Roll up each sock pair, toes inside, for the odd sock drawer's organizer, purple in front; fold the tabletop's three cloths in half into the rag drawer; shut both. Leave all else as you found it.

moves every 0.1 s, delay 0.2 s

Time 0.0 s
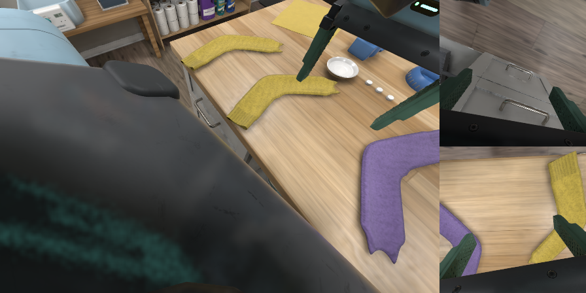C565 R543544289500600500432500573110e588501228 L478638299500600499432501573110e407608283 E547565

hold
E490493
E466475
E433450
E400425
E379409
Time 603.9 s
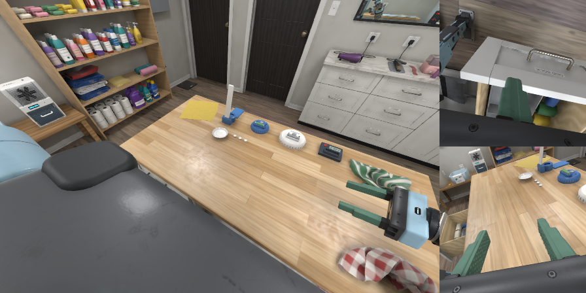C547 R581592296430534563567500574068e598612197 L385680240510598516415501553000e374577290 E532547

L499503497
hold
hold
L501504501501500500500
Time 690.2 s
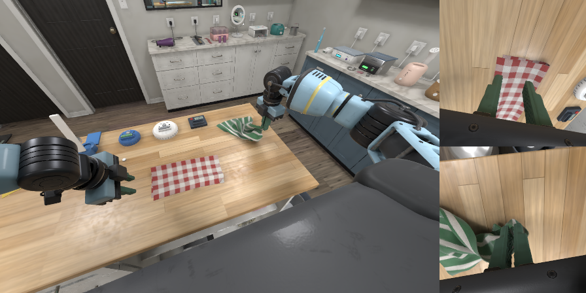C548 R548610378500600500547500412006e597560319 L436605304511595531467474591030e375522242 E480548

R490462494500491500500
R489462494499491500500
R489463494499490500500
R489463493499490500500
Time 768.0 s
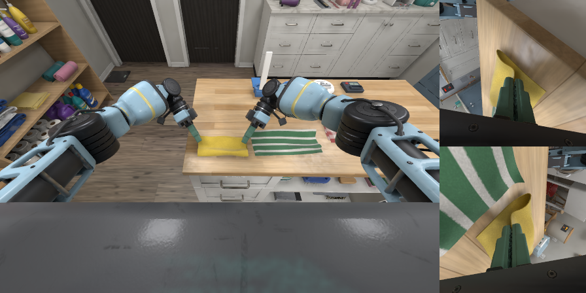C556 R523624340450566443500435424002e577562304 L481626341550565443500566575002e428569302 E500556

R500498503499500500514 L499498503499500500512
R501498503 L499498503
R501498502500500500512 L499497503500500500504
R503496504502500500500 L498496504501500500500
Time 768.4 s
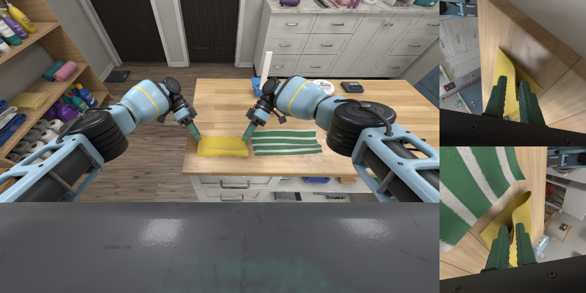C556 R523624341450564442500433426018e574563304 L481626342551564442500567574018e431569303 E500556

R505494506503500500500 L495495505503500500500
R507493507504500500500 L493494506505500500500
R507493507505500500500 L492492507505500500500
R508491507506500500500 L491491507506500501500
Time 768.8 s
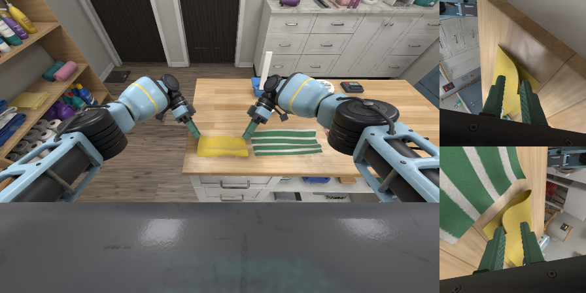C556 R525622344450567444500436423023e575561304 L479624344551566445500564577022e429567303 E500556

R509490506508499499503 L492490506508501502504
R509486502511498497500e528476498 L492486502511501503500
R508482499514498495503 L492482498514502504500
R508479497515498494500 L491480495515502505500
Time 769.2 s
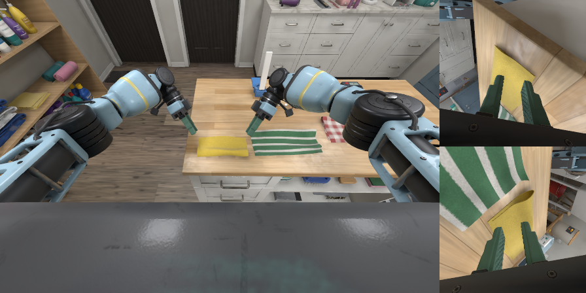C556 R529617346452574453500446416026e584555304 L475619346548574453499554584026e419564302 E500556

R509479496516498494500 L492479495516502506503e464480493
R509478497517497494500 L492478496517503506500
R508479497516497495500 L492478496516503506500
R506482497513498496500 L494482496513502504500
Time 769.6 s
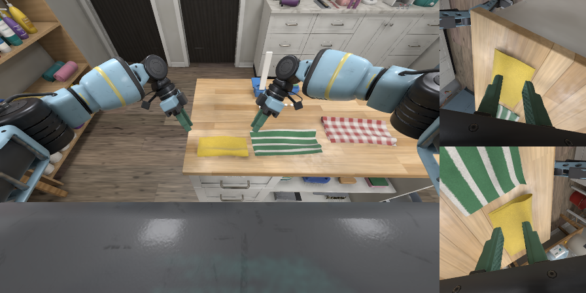C556 R533608344461587471499468405028e598542300 L471610345540587471499532595029e403556299 E500556

R504487498509499497503e511482493 L496487497509501503500
R502494499505499498500 L498494499504501502500
hold
hold
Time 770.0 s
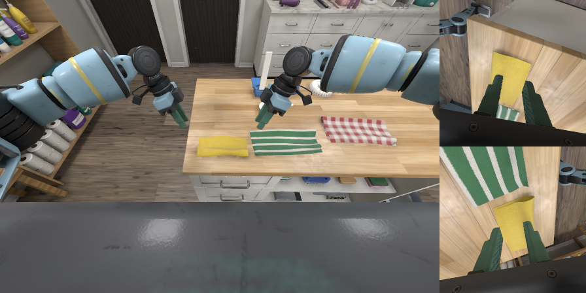C556 R535602343466593484500483401031e604534297 L470604344534593484499517598029e397551297 E500556

hold
hold
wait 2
E493496
E477486
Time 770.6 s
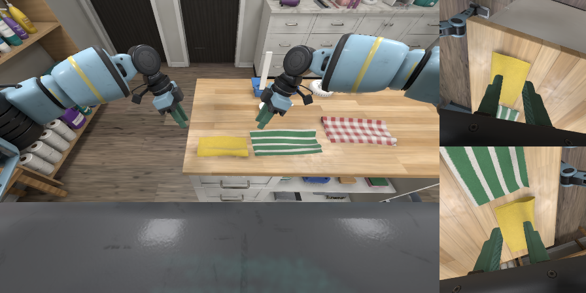C556 R535602343466593484500483401031e604534297 L470604344534592483500518598029e398551297 E500556

E461477
E459475
hold
hold
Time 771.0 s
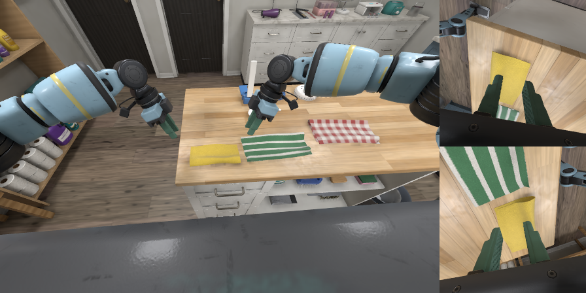C552 R520604345468593480513483402031e595536308 L456605338536592488487518598029e390553282 E493552

hold
hold
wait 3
R501500501500502499500 L502501500500497501503
R503501501500506498507 L504502500500494502508
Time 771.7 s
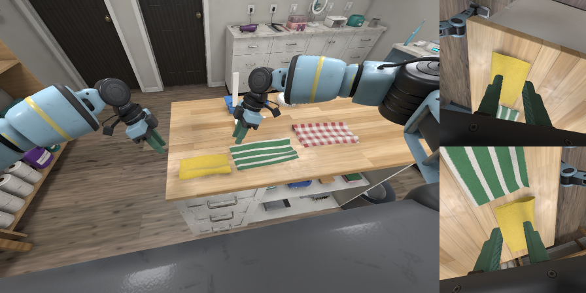C550 R515604346469593478517483403031e591536312 L451606335537592489483518597029e388553276 E490550

R507502501500510496500 L507503500499490503500
R510504502500513495507 L510504500499486505506
R510505503501515494500 L513505500498484506500
R511504503501516494507 L513505501498484506506
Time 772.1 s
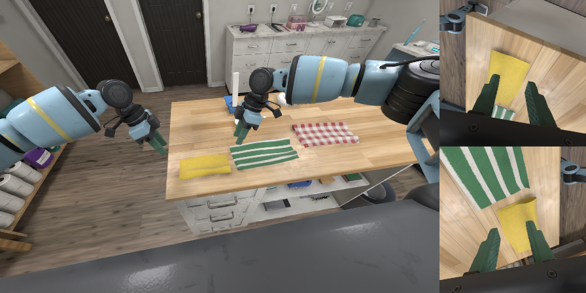C550 R516605346470594481509482402038e592535312 L453607335535593492474518595037e388553277 E490550

R512504502501517494500e505491497 L513504501498483506500
R511505503500517494506e502490498 L513504500498482506506
R511504503500517494500 L513505499499483506500e510493508
R511505502501517494506 L512505500499483506506
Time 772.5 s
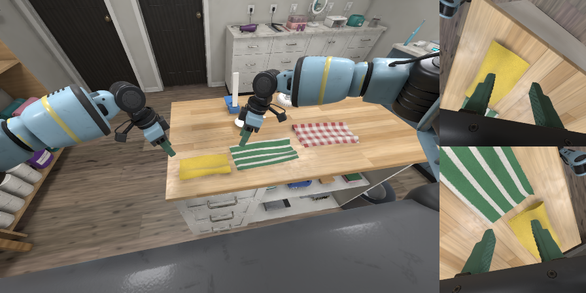C550 R522607347476596489480484403057e594531310 L459609335526596497447517583055e393552280 E490550

R512504502501517493500 L513504500498483506500
R512505502500516493507 L513506499498483506506
R511504503501516494500 L513505500498483506500
R511505502501517494506 L512504499498482506506
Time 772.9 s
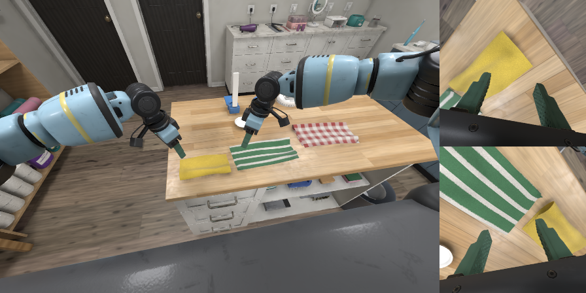C550 R526609348482598494457487411063e595529310 L464611335518598500428513568061e396550283 E490550

R512504501500517494500 L512504499498482507500
R512504502500516494507 L513505499498483506506
R512505502501516494500 L513506500498483506500
R513506502501517494505e501502500 L513507500499483505504
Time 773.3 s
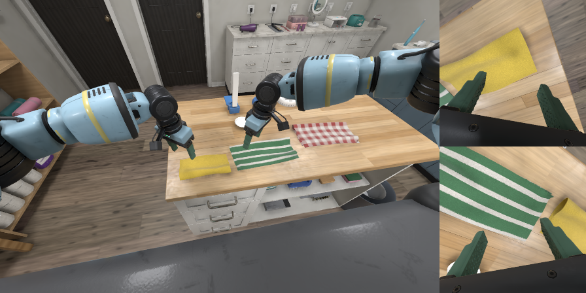C550 R532611349491600498433493426083e594527310 L470613335507600501410506544079e406550288 E490550

R515508502500517495500e504507500 L514508500499483503500
R517511502500518497506e508510499 L515511500499482502503e517502506
R519514502500518499500 L515513501500482501500
R521515503500517500504 L515513502500482500503
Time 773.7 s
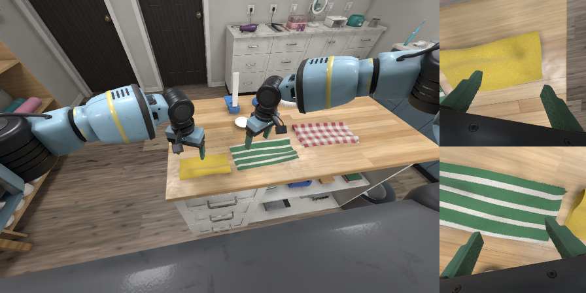C550 R538614350499600500416499446094e596529309 L476616335501600500402501519086e414551291 E490550

R520516502500516500500e512513496 L514515501500483500500
R518515502500515500500e513516496 L513515501500484500500
R513515501500511500500e508513498 L510514501500488500500
R508516500500506499500 L506515500500493500500
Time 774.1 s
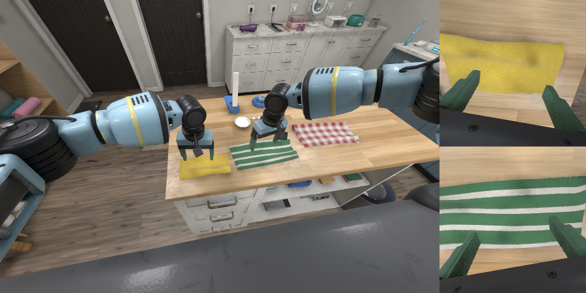C550 R546621351500600500405500469098e601535308 L482623335500600500400500492089e420554292 E490550

R503513501 L503512501501497500500
R501513500 L500514501
R500513500500500500500 L500514500
R500512500 L501512500
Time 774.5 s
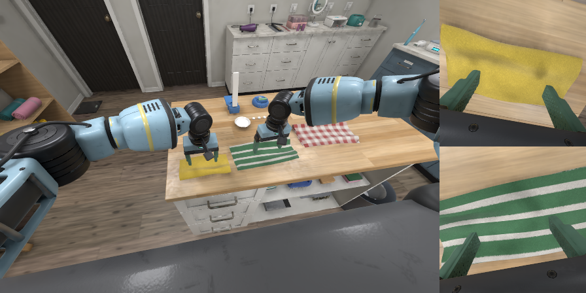C550 R549627351500600500403500477098e602538308 L484628335500600500402500482089e423558292 E490550

R500509500 L500509500
R500505500 L499506500
hold
R500501500 L500501500
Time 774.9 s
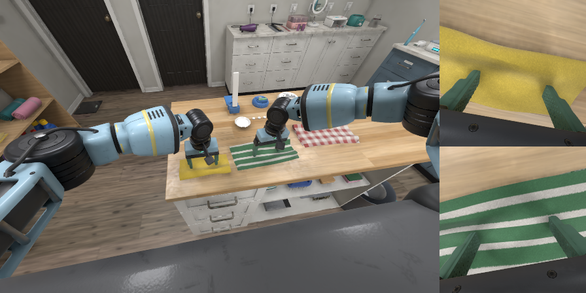C550 R549631351500600500403500477098e601540308 L485633335500600500401500483089e423560292 E490550

hold
hold
hold
R500501500 L500501500
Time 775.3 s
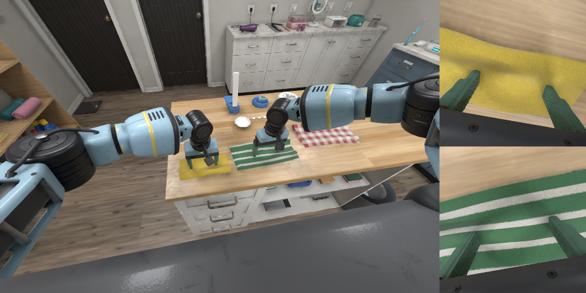C550 R549632351500600500403500477098e601540308 L484633335500600500401500483089e423560292 E490550

R500502500 L500502500
R499502500500498500503 L500503500500501500500
R499503500500496500503 L500503499500504500500
R499503499500494500500 L500503498500507500500
R499503498500491499497 L500503498499509500500
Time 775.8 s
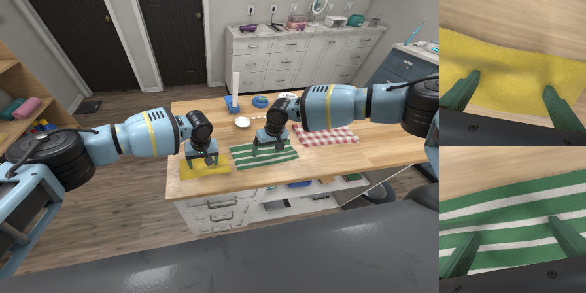C550 R549632351500600500403500476101e601541308 L484634335500600500401500483089e423560292 E490550

R499503498500490499500 L500503498499511500500
R499503498499489499500 L501503498500511500500e501498500
R499503498499489499500 L501503497500511500500
R499503498500489499500 L501503497500511500500
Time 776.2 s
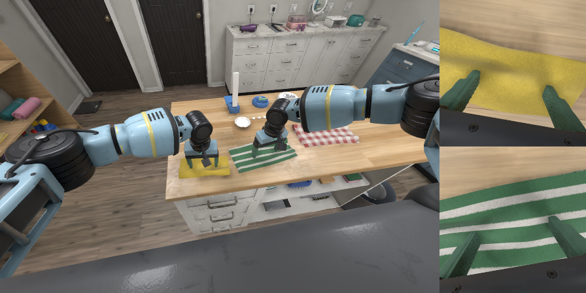C550 R548632351499600500407499463098e601541308 L485634335500600500400500497089e423560292 E490550

R499502498500490499500 L500503497499511500500
R499503497500490499503 L500503497499512500500
R499503498500489499500 L501503497500512500500
R499503498500489499497 L501503498500511500500
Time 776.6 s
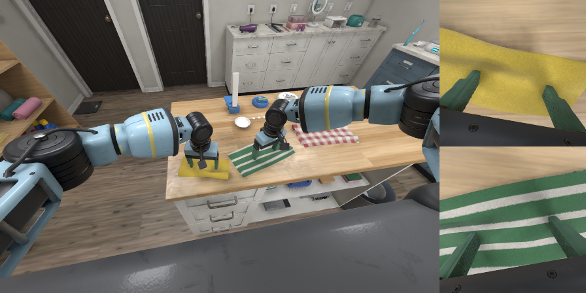C550 R548632351499600500413499450099e601541309 L485634334500600500401500513089e422560292 E490550

R499503498500489499500 L500503498500511500500
R500503498500490499500e498497501 L500503497500511500500
R500503498500491499500 L501503497500509500500
R500503498500493499500 L501503498499507501500
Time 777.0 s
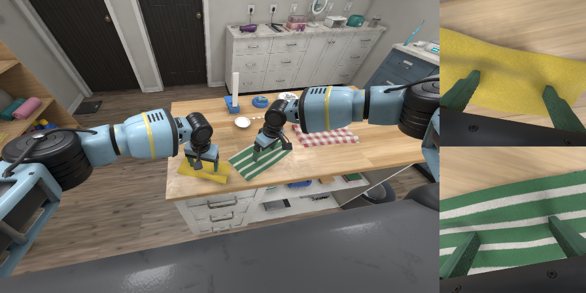C550 R547632350499600500422499437098e601541309 L485634333500600500404500528089e422560292 E490550

L500503499499505501500
R501503499500499499503
hold
hold
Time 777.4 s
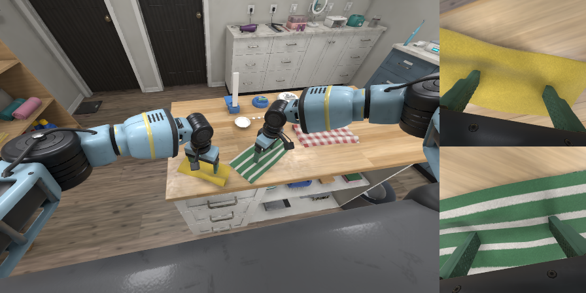C550 R546632350499600500427499431098e601541309 L485634332500600500407500536089e422560292 E490550

hold
hold
R501503499500497499500 L500503498500503500500
R501503499500494499500 L500503498500506500500
R502503498500491499500 L500503497500510500500
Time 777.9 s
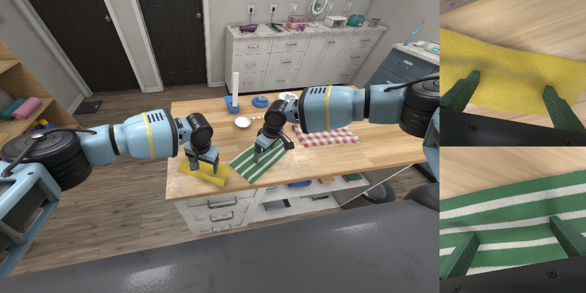C550 R546632350499600500428499431100e600541309 L485634332500600500407500537089e422560292 E490550

R502503498500488499500 L500503496499513501500e500497501
R502503498500486499500 L500503496499514501500e500497501
R502503498500486499500 L500503497500514500500e499499500
R502503498500487499500 L499503496500514500500
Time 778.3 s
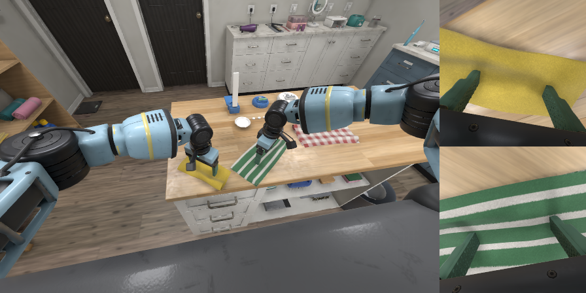C550 R547632349499600500441499419101e601541308 L485634331500600500415500552089e421558292 E490550

R502503498500487499500 L499503496500514501500
R500503498500486499500 L500503497500514501500
R499503498500486499500 L500503497500515500500
R497503497500486499500 L500503496499515500500
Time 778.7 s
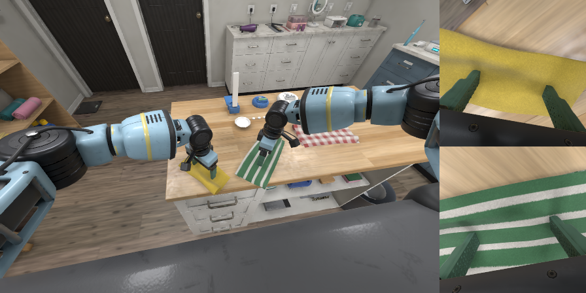C550 R547632348499600500457500410100e602541308 L485634330500600500427500568089e420558292 E490550

R496503497500486499500 L500503496500514501500
R495503497500486499500e495498502 L501503496500514501500
R495503497500486500500 L500503497500514501500
R495503497500486500500 L500503497500515500500
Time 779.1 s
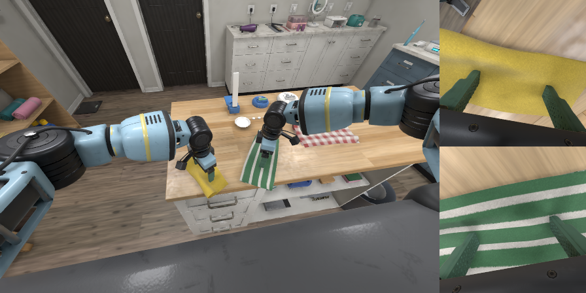C550 R545632347500600500474500404100e601541308 L485634328500600500441500580089e420558292 E490550

R495503497500486500500 L500503496500515500500
R495503497500487499500 L500503496500514501500
R495503497500487499500 L500503496500514501500
R495503497500486500500 L500503496500514501500
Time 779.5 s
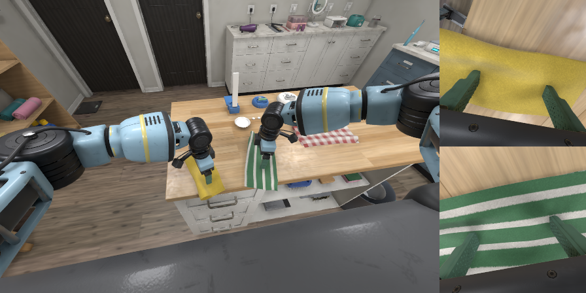C550 R543632346500600500496500400100e599541309 L485634327501600500461500592089e419558292 E490550

R495503497500487500500 L500503497500514501500e500497501
R496503497500489500500 L500503497500512500500
R498503498500492500500 L500503498500508500500
R499503499500496500500 L499503499500504501500
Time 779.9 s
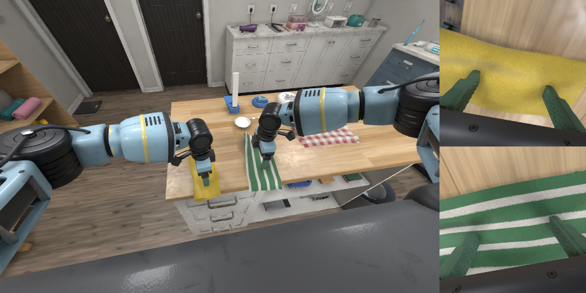C550 R541632345500600500512500401100e599541310 L485634326500600500477500597089e419557291 E490550

Re497497501
hold
L500503499500501500500
hold
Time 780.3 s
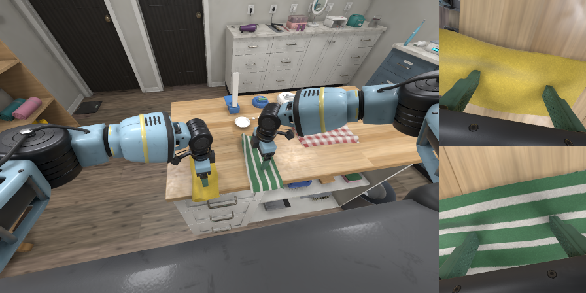C550 R541632345500600500517500401100e598541310 L485634326500600500482500598089e419557292 E490550

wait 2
R501503498 L500503498
R501503497 L500503496
R501502496 L500503495
R501502496 L500503494
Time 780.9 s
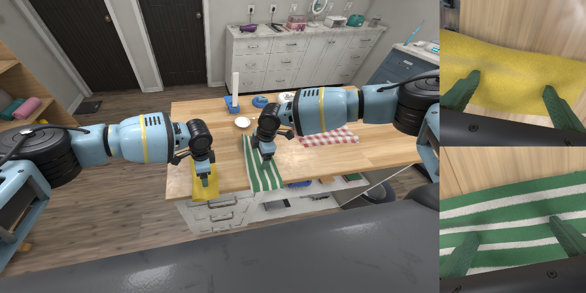C550 R541632345500600500517500401100e598541310 L485634325501600500482500598089e419557291 E490550

R501499497 L500501495
R501497498500500500497 L500499497
R501493500 L500496499
R502489502500500500495 L500492500500500500490
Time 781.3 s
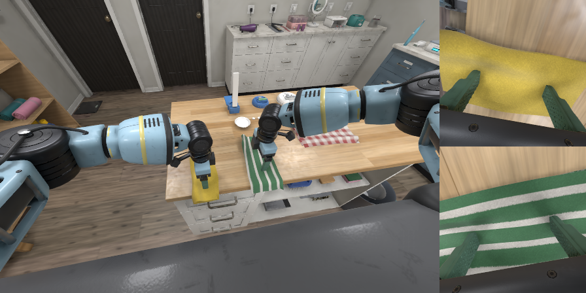C550 R541632344500600500517500402101e599540309 L486634323500600500482500598089e418557291 E490550

R504482503 L498484502500500500493
R507475505500500500495 L495476503500500500492
R508472506 L494472504
R508473506500500499495 L494471504500500500486e494482500
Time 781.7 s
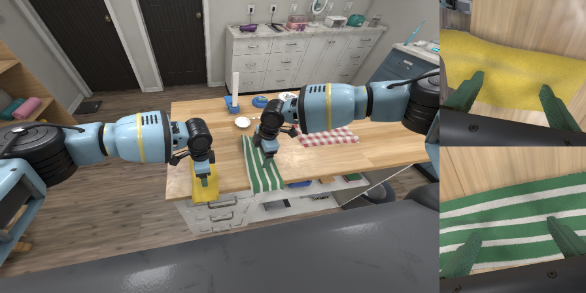C550 R542625344500600500517500402089e602537308 L485628324500600500482500598082e416553291 E490550

R508473506 L493471504e494481500
R507473507500500500497 L493471504500500500494
R506476505e505488495 L495475503
R506481504e503489496 L496480502
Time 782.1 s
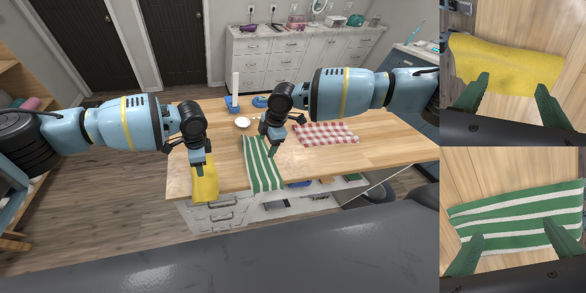C550 R545614347500600500517500402083e604533306 L482617325500600500482500598066e414547291 E490550

R504489503 L497489502
hold
hold
L500500500
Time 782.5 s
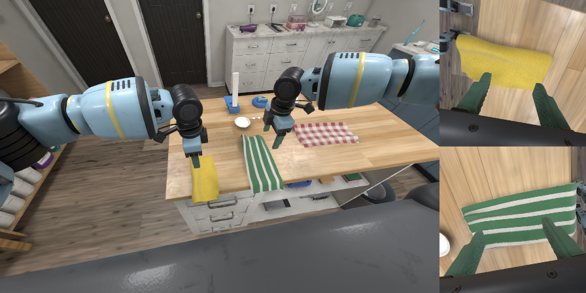C550 R548606349500600501518501402080e606529304 L480609327500600500482500598060e412543291 E490550

hold
B500499500
B500496500
B500494500
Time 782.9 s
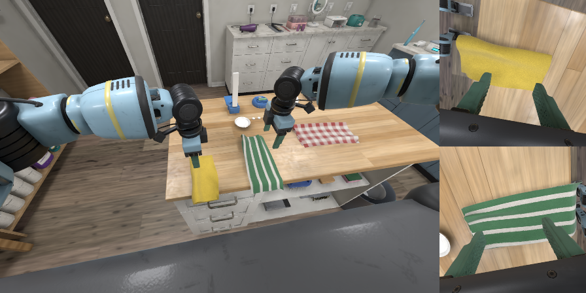C550 R548606349500600500517500402080e606529304 L480608327500600500482500598060e412543291 E490550

B500492500
B500490500
B500487500
B500485500
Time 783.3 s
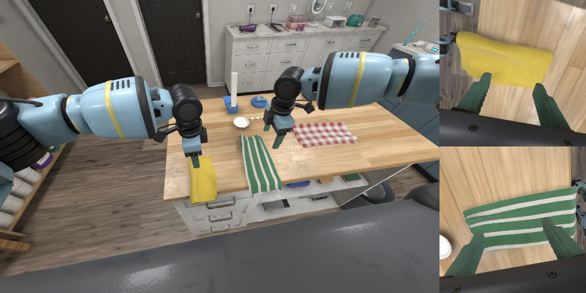C550 R548606349500600500517500402080e607529304 L480609327500600500482500598060e413543291 E490550

B500483500
B500481500
B500479500
B500477500
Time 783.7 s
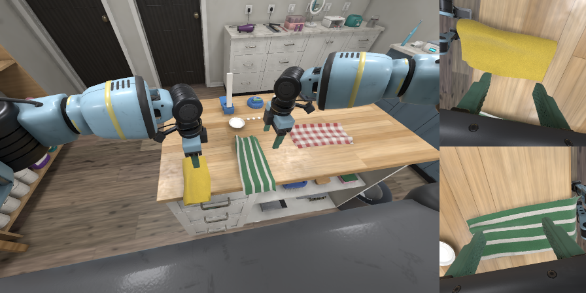C550 R548607349500600500517500402080e606529304 L480609327500600500482500598060e412543291 E490550

B501476500
R500500500 B501474500
B500472500
B500470500
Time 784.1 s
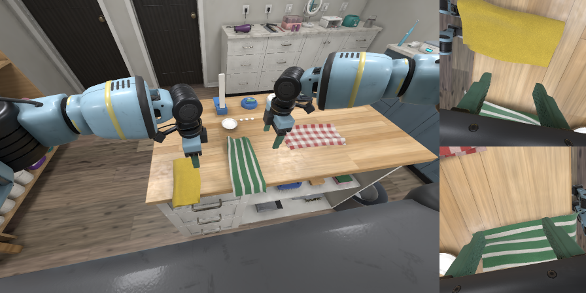C550 R548606349500600500517500402080e607529305 L480609327500600500482500598060e414543291 E490550

B500469500
L501500500 B500467500
B500466500
B500465500
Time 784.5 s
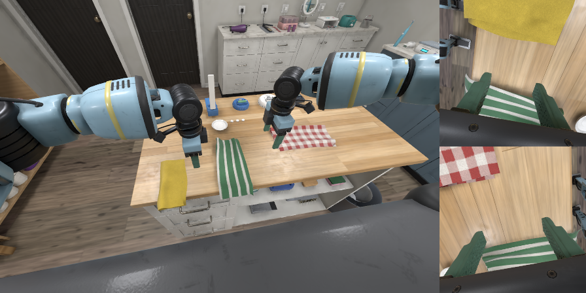C550 R548606349500600500517500402080e608529305 L480609327500600500482500598060e414543291 E490550

B500464500
B501462500
B501462500
B500461500
